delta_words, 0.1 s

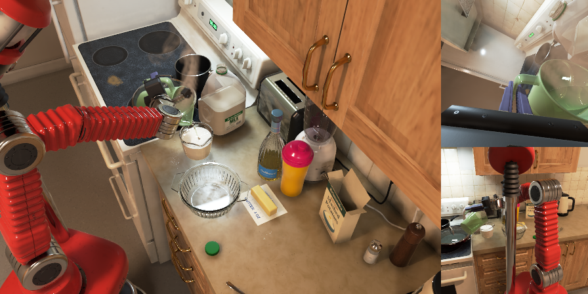R -214 860 1106, -22 20 96, 30 95 -13, 9. Camera 1137, 0 73 68, 100 0 0

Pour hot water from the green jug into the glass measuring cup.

R up 1 tipaway 0 close 9
